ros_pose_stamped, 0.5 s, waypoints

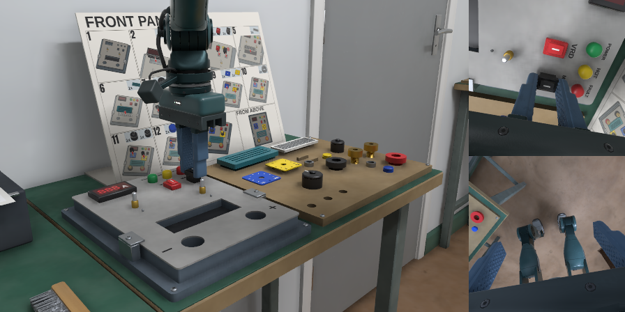R 412 -63 270, 0 0 -100, 0 -100 0, 110. L 332 550 42, 0 0 -100, 83 56 0, 24. Base. Camera -338 581 269, 94 -14 -30, -15 -99 -1
right_pose: {position: {x: 0.4118, y: -0.0628, z: 0.2701}, orientation: {x: -1.000, y: 0.000, z: 0.000, w: 0.000}}
right_gripper: {position: 0.1100}
left_pose: {position: {x: 0.3322, y: 0.5502, z: 0.0415}, orientation: {x: 0.470, y: 0.882, z: 0.001, w: 0.000}}
left_gripper: {position: 0.0238}
base: {forward: 0.0000, left: 0.0000, turn_left: 0.000}

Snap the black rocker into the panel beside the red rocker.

right_pose: {position: {x: 0.4118, y: -0.0627, z: 0.2700}, orientation: {x: -1.000, y: 0.000, z: 0.000, w: 0.000}}
left_pose: {position: {x: 0.3321, y: 0.5502, z: 0.0333}, orientation: {x: 0.470, y: 0.883, z: 0.001, w: 0.000}}
left_gripper: {position: 0.0000}
base: {forward: -0.0001, left: -0.0001, turn_left: 0.000}
